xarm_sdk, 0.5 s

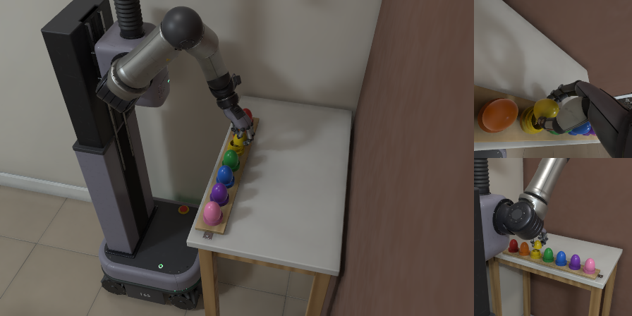R 364 -32 894, -9 6 -99, 86 -49 -11, 33, tips 12 17 104, 20 62 105, 5 62 105, -8 36 47. Base. Camera 583 -1024 1796, -16 70 -70, 97 23 0
arm.set_servo_cartesian([364.5, -31.6, 894.4, -173.8, -0.5, 60.1])
arm.set_gripper_position(346)
arm.move_thumb(12.3, 16.8, 104.3)
arm.move_index(20.0, 62.1, 105.4)
arm.move_middle(4.6, 62.3, 104.9)
arm.move_ring(-8.3, 35.6, 46.6)
base.move(0.0, 0.0, 0.0)

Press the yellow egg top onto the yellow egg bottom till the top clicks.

arm.set_servo_cartesian([352.4, -34.8, 892.3, -173.1, -0.2, 59.9])
arm.set_gripper_position(201)
arm.move_thumb(13.6, 34.3, 99.8)
arm.move_index(19.1, 52.3, 103.3)
arm.move_middle(5.0, 54.1, 102.4)
arm.move_ring(-8.3, 35.7, 46.4)
base.move(-0.1, -0.1, 0.0)
